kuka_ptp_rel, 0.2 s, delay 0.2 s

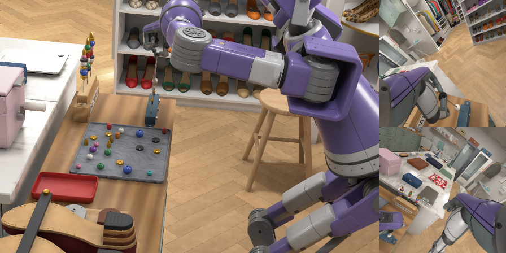R joints 151 58 -68 87 -96 104 -153, 517 -324 421, 0 0 -100, 100 0 0, 96, tips 15 -12 123, 21 106 124, 4 106 125, -13 107 122. L joints 128 2 -86 88 67 -66 48, 510 -199 169, 3 -2 -100, -72 69 -3, 8, tips 18 -30 107, 18 -62 108, 6 -45 65, -10 -42 58. Torso joints 341. Base. Camera 343 1640 879, 2 -89 -46, -99 -7 9

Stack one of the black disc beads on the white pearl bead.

L: PTP_REL {A1 -0.27, A2 0.00, A3 -0.18, A4 0.05, A5 -0.31, A6 0.16, A7 0.12}
L: GRIP(0.0)
